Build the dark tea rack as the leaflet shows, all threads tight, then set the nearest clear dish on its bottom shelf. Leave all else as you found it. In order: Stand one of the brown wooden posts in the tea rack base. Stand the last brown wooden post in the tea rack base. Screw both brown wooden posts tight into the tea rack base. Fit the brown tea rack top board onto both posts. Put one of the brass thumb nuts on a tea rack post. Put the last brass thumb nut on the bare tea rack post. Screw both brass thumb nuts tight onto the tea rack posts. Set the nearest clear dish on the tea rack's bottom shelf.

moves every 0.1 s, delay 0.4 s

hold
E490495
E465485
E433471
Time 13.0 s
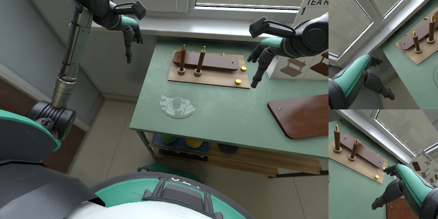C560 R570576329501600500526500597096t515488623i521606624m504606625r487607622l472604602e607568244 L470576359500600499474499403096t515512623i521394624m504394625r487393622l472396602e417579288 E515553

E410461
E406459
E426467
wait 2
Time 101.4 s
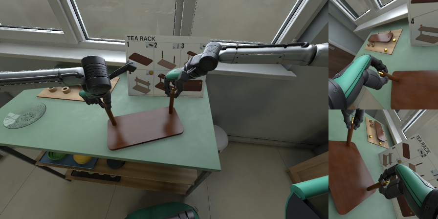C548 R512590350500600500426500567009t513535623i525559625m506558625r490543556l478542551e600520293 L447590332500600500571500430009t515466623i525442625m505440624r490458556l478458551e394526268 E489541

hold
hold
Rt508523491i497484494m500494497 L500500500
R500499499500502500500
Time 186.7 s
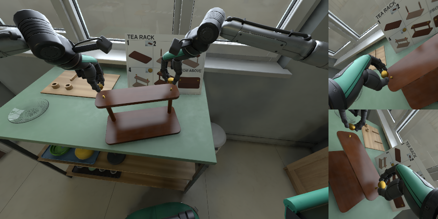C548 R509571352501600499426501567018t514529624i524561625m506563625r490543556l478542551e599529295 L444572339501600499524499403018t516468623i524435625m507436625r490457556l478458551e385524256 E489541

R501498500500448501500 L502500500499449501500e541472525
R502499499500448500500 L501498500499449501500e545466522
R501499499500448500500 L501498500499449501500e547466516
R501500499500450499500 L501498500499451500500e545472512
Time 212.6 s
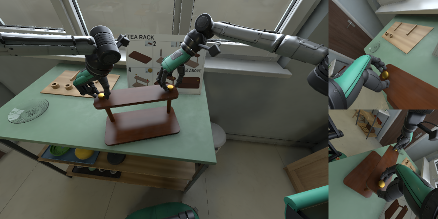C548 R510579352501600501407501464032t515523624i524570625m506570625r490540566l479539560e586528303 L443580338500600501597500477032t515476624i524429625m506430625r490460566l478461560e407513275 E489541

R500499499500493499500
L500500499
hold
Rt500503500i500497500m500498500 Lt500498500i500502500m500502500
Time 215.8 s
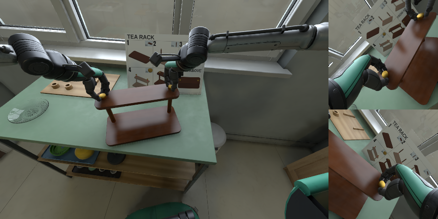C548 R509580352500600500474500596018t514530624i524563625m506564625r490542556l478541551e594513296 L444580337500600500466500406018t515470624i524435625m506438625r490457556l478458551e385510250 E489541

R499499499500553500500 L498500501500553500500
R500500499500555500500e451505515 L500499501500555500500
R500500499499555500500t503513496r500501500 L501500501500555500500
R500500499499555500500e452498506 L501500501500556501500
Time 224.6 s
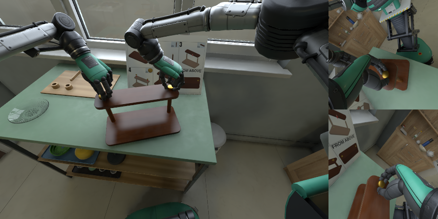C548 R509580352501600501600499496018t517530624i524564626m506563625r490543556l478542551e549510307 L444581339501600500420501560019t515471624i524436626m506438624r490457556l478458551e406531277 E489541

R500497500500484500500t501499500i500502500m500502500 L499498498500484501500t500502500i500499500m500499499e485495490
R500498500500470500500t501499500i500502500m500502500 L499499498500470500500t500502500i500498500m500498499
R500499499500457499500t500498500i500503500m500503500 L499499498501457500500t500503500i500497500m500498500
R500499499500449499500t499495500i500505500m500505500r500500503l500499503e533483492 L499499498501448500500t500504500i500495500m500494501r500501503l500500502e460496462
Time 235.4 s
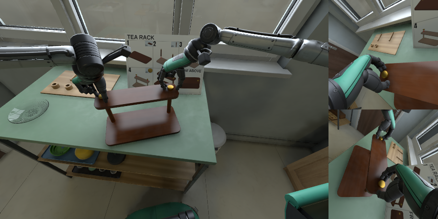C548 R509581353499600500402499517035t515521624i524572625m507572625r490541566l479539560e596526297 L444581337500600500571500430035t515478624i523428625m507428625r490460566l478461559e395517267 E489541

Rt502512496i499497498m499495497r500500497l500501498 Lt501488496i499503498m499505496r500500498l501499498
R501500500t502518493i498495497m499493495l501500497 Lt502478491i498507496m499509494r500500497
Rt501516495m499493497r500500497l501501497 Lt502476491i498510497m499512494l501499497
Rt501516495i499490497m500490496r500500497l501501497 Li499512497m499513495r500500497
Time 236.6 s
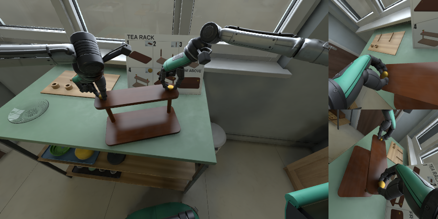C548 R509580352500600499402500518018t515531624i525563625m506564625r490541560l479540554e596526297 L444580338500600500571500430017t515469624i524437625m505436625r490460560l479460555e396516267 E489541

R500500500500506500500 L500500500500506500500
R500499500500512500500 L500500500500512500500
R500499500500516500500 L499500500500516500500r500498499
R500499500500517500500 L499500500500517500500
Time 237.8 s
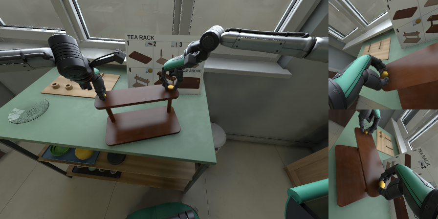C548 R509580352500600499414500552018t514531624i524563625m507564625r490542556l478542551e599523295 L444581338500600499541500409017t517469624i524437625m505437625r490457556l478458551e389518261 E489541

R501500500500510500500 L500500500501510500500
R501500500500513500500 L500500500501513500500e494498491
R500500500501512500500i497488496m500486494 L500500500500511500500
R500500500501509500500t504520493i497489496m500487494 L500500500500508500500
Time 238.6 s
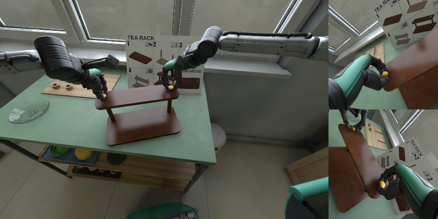C548 R509580352500600500429500570017t513531624i524562625m507564626r490543556l478542551e600521294 L444581338500600500520500402017t517469624i524437625m506437625r490457556l478458551e386518257 E489541

R501500500500506499500 L500500500500505500500t498478492i497511496
R501500501500506499500e498494501 L500500500500506500500
R501500501500506500500 L500500500500506500500
R501500500500506500500 L500500500500505500500
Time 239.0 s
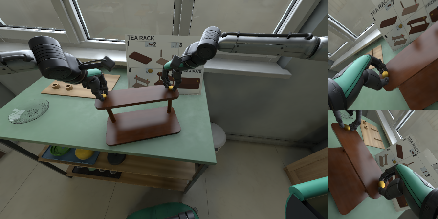C548 R509580352499600500434500575017t514532624i524563625m505564626r490543556l478542551e599521294 L444581338500600500512500401017t517469624i524437625m506437625r490457556l478458551e385519255 E489541

R501500500500505500500 L500500500500505500500
R501501500500505500500 L500500500500506500500
R501501500500506500500 L500500500500506500500
R501501500499506499500 L500500500500505500500
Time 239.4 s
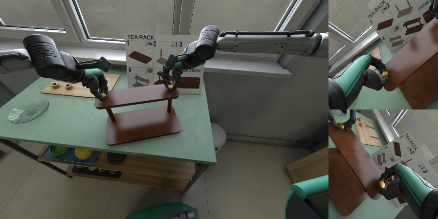C548 R509580352500600500440500580016t514532624i524563625m505564626r490543556l478542551e599519294 L444580338500600500504500400017t516469624i523436625m506437625r490457556l478458551e384519254 E489541

R500500500500498500500 L500500500500498500500t497478492
hold
R501500500
hold
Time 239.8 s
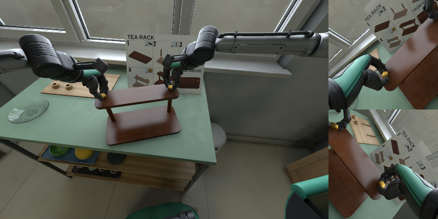C548 R509580352499600500447500584016t514532624i524563625m505564626r490543556l478542551e598518294 L444580338500600500496500400017t516469624i523436625m506437625r490457556l478458551e383520253 E489541

hold
R500500500500504500500
R500500500500509500500
R500500500500511500500
R500500500500511500500
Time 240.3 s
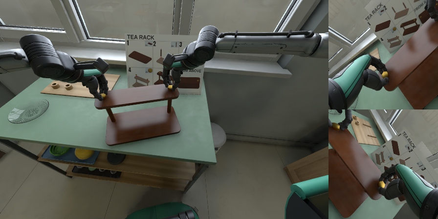C548 R509580352499600500444499583016t514532624i524562625m505564626r490543556l478542551e598519294 L444580338500600500499500400017t515469624i523437625m506437625r490457556l478458551e383520253 E489541

R501500500500511500500
R500501500500510500500
R500501500500510500500
R500501499499511500500
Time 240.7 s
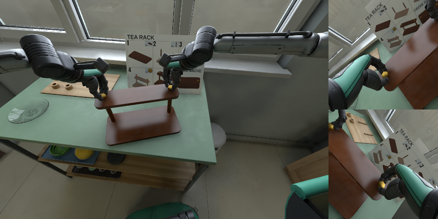C548 R509580352499600500452499588016t513532624i524562625m505564626r490543556l478542551e598518295 L444580338500600500499500400017t515469624i523437625m506437625r490457556l478458551e383520253 E489541

R500501499499511500500e493496505
R500501500499510499500
R500501500500506499500t508522492m500487494
R500501500500503500500
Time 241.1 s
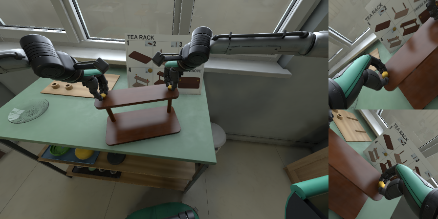C548 R509579352499600501465499594015t512532624i524562625m505563625r490543556l478542551e596518296 L444580338500600500499500400017t515469624i523437625m506437625r490457556l478458551e383520253 E489541

hold
hold
R500501499500505499500
R500501499500508499500t509522492m500487494
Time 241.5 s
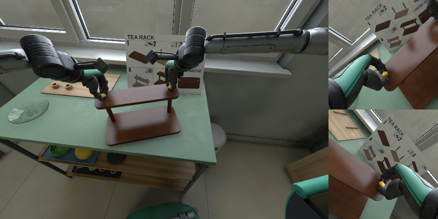C548 R509579352499600500477500597015t511532624i524561625m505563625r490543556l478542551e594517297 L444580338500600500499500400017t515469624i523437625m506437625r490457556l478458551e383520253 E489541

R500501499499507500500
hold
hold
R501502500500490500500
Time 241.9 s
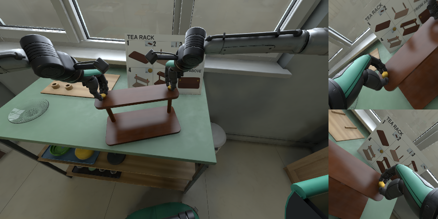C548 R509579352499600500480499598015t512532624i524561625m506563625r490543556l478542551e593517297 L444580338500600500499500400017t515469624i523437625m506437625r490457556l478458551e383520253 E489541

R501502500500482499500
R501502500500485500500e509502495
R500502500500493500500
Rt501521492i498488495
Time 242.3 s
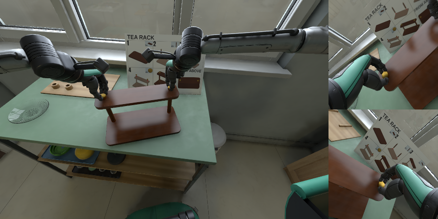C548 R509579352499600500486500599015t515533624i524561625m506564625r490543556l478542551e592516298 L444580338500600500499500400017t515469624i523437625m506437625r490457556l478458551e383520253 E489541

hold
L500500500500502500500
Rt499521492i498488496 L500500500500507500500
L499500500500512500500
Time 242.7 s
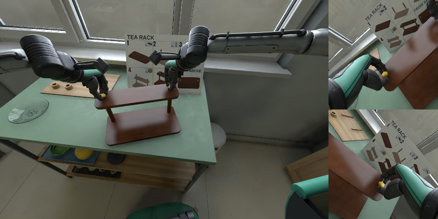C548 R509579352499600500469500595014t518533624i524562625m506563625r490543556l478542551e595517296 L444580338500600500499500400017t515469624i523437625m506437625r490457556l478458551e383520253 E489541

L499500500500515500500
L500500501500516500500
L500500501500517500500
L500500500500516500500
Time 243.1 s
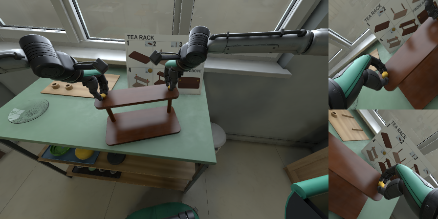C548 R509579352499600500469500595014t518533624i524561625m506563625r490543556l478542551e595517296 L444580338500600500495500400017t515469624i523437625m506437625r490457556l478458551e383520253 E489541

R500500500500500500500t498520492 L500500500500499500500
hold
hold
Rt501517494i499493497m500489495
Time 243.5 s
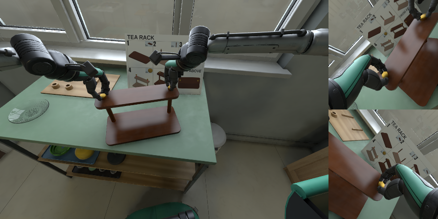C548 R509579352499600500469500595014t518533624i524561625m506563625r490543556l478542551e595517296 L444580338500600500474500403017t515469624i523437625m506437625r490457556l478458551e382522251 E489541

hold
Rt501519493i498492497m500488495
L500500501500503500500
L500500501500507500500
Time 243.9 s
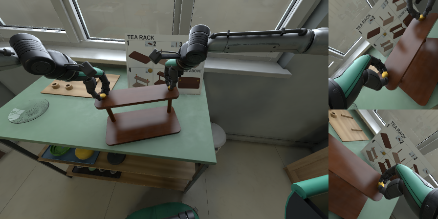C548 R509579352499600500469500595009t516537622i524559624m506562625r490543556l478542551e595517296 L444580338500600500475500403017t514468624i523437625m506437625r490457556l478458551e382522251 E489541

L500500501500510500500
L500500501500511500500
L500500500500511500500
L501500500500511500500
L501500500500511500500
L501501500500511500500
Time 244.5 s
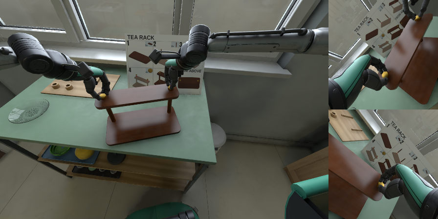C548 R509579352499600500469500595009t516537622i523559624m506563625r490543556l478542551e595517296 L444580338500600500467500405016t512468623i523437625m506437625r490457556l478458551e382522250 E489541

L501501500500510500500t502480493i499513496
L501500500500510500500
L501500500500507499500t506481493m500509496
hold
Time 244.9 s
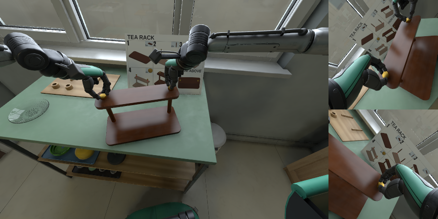C548 R509579352499600500469500595009t516537623i523559624m506563625r490543556l478542551e595517296 L444580338499600500455500411016t512468623i523436625m506437625r490457556l478458551e381523250 E489541

L502502500499501500500t508482494i497515495m500506498
Lt508484495i498511497m499508497
hold
R500500501500500500500 L500500501500500500500t508482493i498511496m499508496
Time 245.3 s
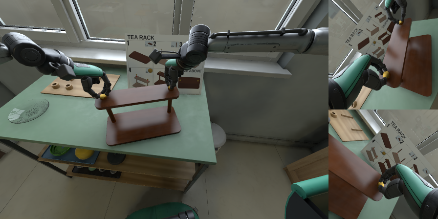C548 R509579352499600500469500595009t516537623i523559624m506563625r490543556l478542551e595517296 L444580338499600500443500418013t510466623i524437625m506440624r490457556l478458551e381524250 E489541

Lt508481493i498512496m499509496
hold
hold
R500500500500500500500 L500500500
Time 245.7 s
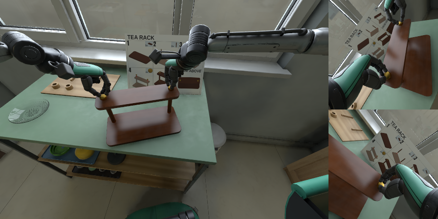C548 R509579352499600500469500595008t516537623i523559624m506563625r490543556l478542551e595517296 L444579339500600500442500419005t509461622i524439625m506444624r490457556l478458551e381524251 E489541

Lt507480492i498513496
hold
hold
hold
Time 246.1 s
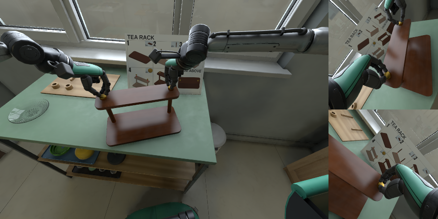C548 R509578352499600500470500595008t516537623i523559624m506563625r490543556l478542551e595517296 L444579339500600500442500419003t510461622i524439625m505446624r490457556l478458551e381524250 E489541

R500501500t502516493i499493497m499489495l500500501 L501502499t504488496i498507498m500503499
R500503500t501505498i500500499m500496498r500500503l501498502 L502504498t500499500i500501500m500501500
Rt500491501i500510501m500506499r500497505l501499504 Lt500501500i500499500m500499500
R501503500500499500500t499485502i501514502m500510500r500498509l501498505 Lt500502500i500498500m500498500
Rt499483502i501514502m500511501 Lt500503500i500498500m500497500
Rt499485502i500506501m500506501r500500504 Lt500504500i500498499m500496500
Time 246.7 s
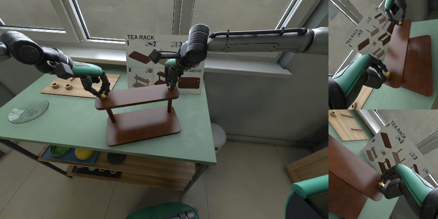C548 R509579352499600500470500595008t516537623i523559624m506562625r490543556l478542551e595517296 L444579339500600501442501419002t510461622i524440625m505449622r490457556l478458551e381524250 E489541

Rt500495500i500501500r500500502l500500502 Lt502512501i500492499m500486502r500501502l500501501
Rt500501500 Lt505519502i499488500m501478503r500502506l500501503
Rm500499500l500500502 Lt507521503i499491501m501482503r500501504l500501504
Rl500500502 Lt507515502i500497501m501492502r500503505l501502506
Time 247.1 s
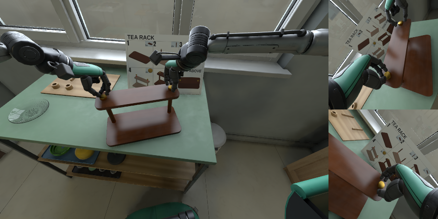C548 R509579352499600500469500595035t515522624i524572626m506572625r490541565l479540556e595517296 L444579338500600501442500419005t510462622i524437625m505448621r490457556l478458551e381524250 E489541

Lt502502501i500501500r500502504
Lt499496500l501501504
R500501501 L500501499r500500502
R501502502 L501503497r500500502
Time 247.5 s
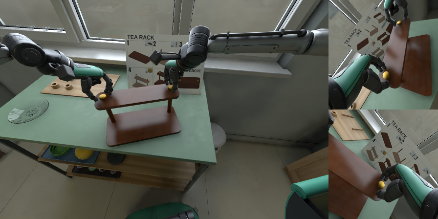C548 R509579352499600500469500595036t515521624i524572626m506573625r490540566l478539558e595517296 L444580338500600500442500419040t515481624i524426625m506427625r490458560l478459554e381525250 E489541

R501504502 L501505497l500500501
R501505501 L501506498r500499501
R500506500 L500505499r500499501
R500505500
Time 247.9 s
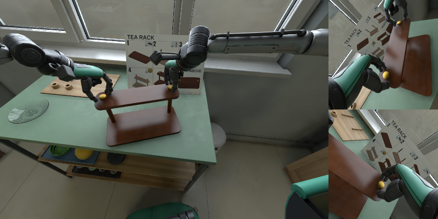C548 R509580353499600500469500595036t515521624i524572626m506572625r490540566l478540559e595517296 L444581338500600500442500419037t515480624i524428625m506427625r490461564l479461559e381525250 E489541

R500505500
hold
hold
R500501500t501505500i500494500m500494500 L499501501t501495500i500505500m500506500
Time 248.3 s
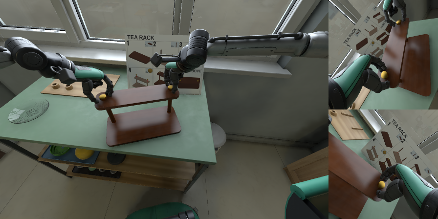C548 R509581353499600500469500595036t515521624i524572626m506572625r490540566l478540559e595518297 L444582337500600500442500419036t514479624i524428625m506427625r490460566l479461560e381525250 E489541

R500499499t501511500i500488500m500489500 L499498500t501490500i500511500m500511500
R499498499t501512500i500487500m500488500 L500497500500500499500t501489500i500511500m500512500
Rt500511500i500493500m500494500 L500498500t500489500i500511500
Rt500503499i499497499m500498499 Lt500498499i499502499m500502498
Rt501513495i498494497m500494496r500500498l501500498 Lt501488496i499505498m500506496r500500498l500500498
Rt503522491i498488495m500489494r500500497 Lt502484494i498507497m500508496r500500497l501500497
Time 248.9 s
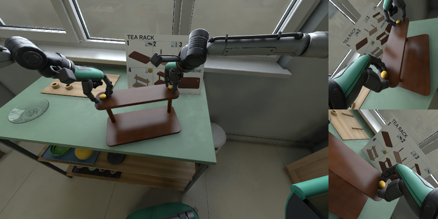C548 R510581353499600499469500595026t515525624i524567626m506567626r490540566l478540559e595518297 L444581337499600500442499419028t515475624i524432625m506433626r490460566l479461560e381525250 E489541

Rt503525490i498487495m500488494l501500497 Lt502483494m500509496
R500498499t503525491i498487496m499488495r500500497 L500498500t501486495r500500497l501499497
Rr500500497l501500498 Lt501484494i498509497m499510496r500500497
Rl500500498 Lt502481494i498510497l500500498
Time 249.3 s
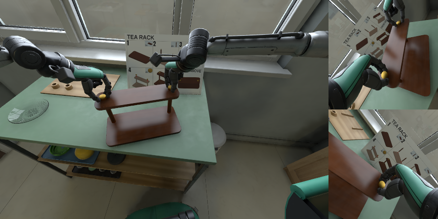C548 R509581352499600500469500595019t515529625i524562626m506563626r490540566l478540559e595518296 L444581337500600500442500419019t515471624i524437626m506436625r490460566l479461559e381525249 E489541

Rr500500497l500500498 Lt502478492i498511496m499511495r500500497l500500498
R500498499500501499500 Ll500500498
Ri497487495r500501497l500501498 Lt502477492i499512496m500513495r500499497l500499498
Ll500499498
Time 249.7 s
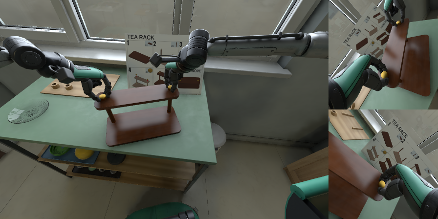C548 R509581352499600500469500595016t515530624i525561625m505562625r490540562l479540556e595518296 L444581337500600500442500419018t515470623i524437625m506437625r490460562l479460556e381525249 E489541

R501498500500500500500
Rr500501498l500501498 L500498499500501500500r500499498l500499498
R501499499500503500500 L500499499500504500500
R500499499500507500500 L500500499500507500500
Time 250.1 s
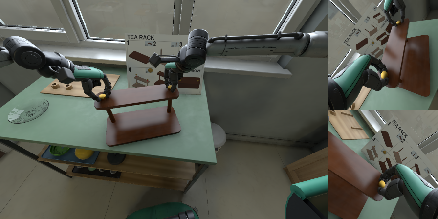C548 R509581352500600500469500595016t515530624i525561626m505561625r490540559l479540554e595518296 L444581337500600500442500419017t515469624i523438625m505437625r490460559l479460553e381525249 E489541

R500499499500509500500r500501499 L500500499500508500500r499498499
R500499499500509500500 L500499499500508500500
R500499499500508500500 L500499499500508500500
R500499500500508500500 L500499499500509500500
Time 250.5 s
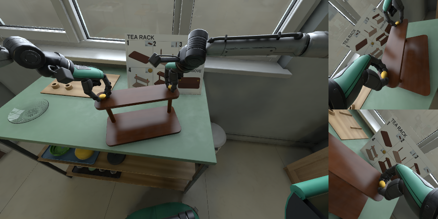C548 R509581352500600500472500596016t514530624i524561625m505561625r490542557l478541551e595518296 L444581337500600500439500421017t516469624i525438625m506437625r490458556l478458551e381525249 E489541

R500499500500509500500 L500499499500509500500
R501499499500509500500t507525491r499501500 L500499499500509500500
R501499499500507500500e495495502 L500499499500507500500t497477492
R501499500500504500500 L500499499500504500500
